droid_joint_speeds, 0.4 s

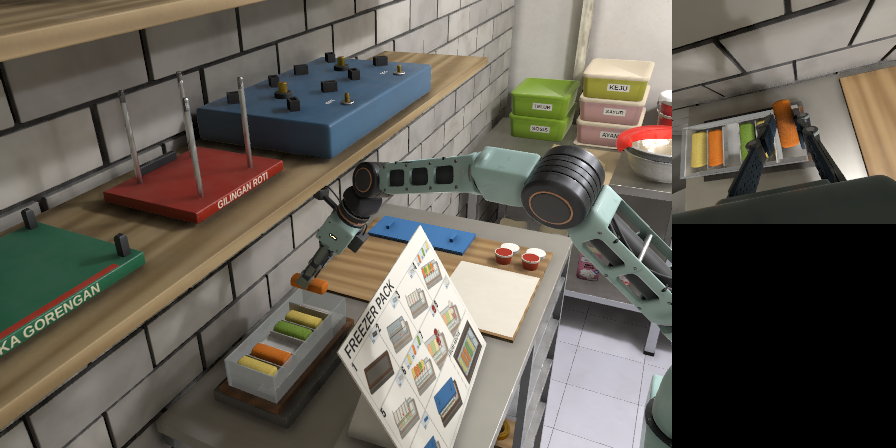R joints -19 40 -35 75 41 42 -30, 758 -9 160, 54 5 -84, 6 -100 -2, 30. Torso joints 340. Base. Camera 169 881 825, 45 -77 -46, -87 -48 -5

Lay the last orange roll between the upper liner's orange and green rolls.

[-0.62, 0.08, -0.32, -0.02, -0.21, 0.04, 0.66, 1.00, -0.001, 0.000, 0.000, 0.000]
